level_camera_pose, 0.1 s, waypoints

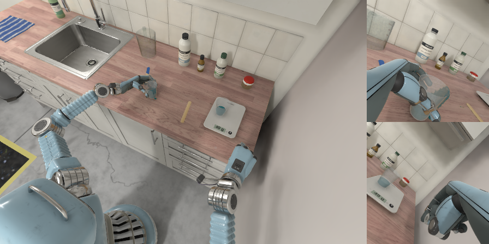R 245 677 265, 27 93 26, 47 -37 80, 0, tips 23 81 82, 19 90 128, 7 69 81, -10 63 72, -21 61 63. L -154 752 661, 81 42 -40, -44 0 -90, 68, tips 16 -45 128, 24 -130 127, 6 -129 127, -11 -125 122, -27 -127 107. Camera 806, 3 85 52, 100 -3 0
R561669316527593526547463580000t500500500i500500500m500500500r500500500l500500500 L462688415581542460456500410068t500500500i500500500m500500500r500500500l500500500

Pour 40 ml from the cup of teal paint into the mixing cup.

Rt500501500m499500500 L461688415581542460456500410084t500510500i500489500m500489500r500488500l500487500
